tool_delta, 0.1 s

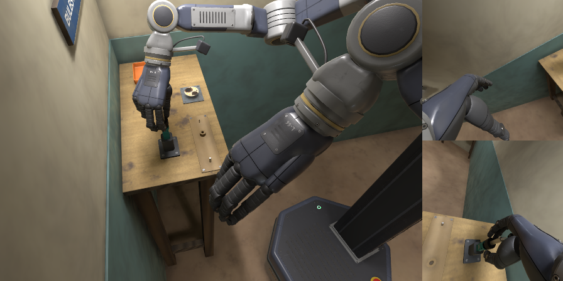R -124 501 465, 0 100 0, -26 0 -97, 29, tips 15 25 124, 24 69 126, 6 69 125, -10 41 65, -21 39 59. L 60 345 195, 0 100 0, 91 0 42, 96, tips 15 12 123, 21 -106 124, 4 -106 125, -13 -107 122, -28 -104 102. Base. Camera 619, 0 78 62, 100 0 0

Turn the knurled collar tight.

R500500500500500451501t500500500i500500500m500499500r500499500l500500500 L500500500 B500500500
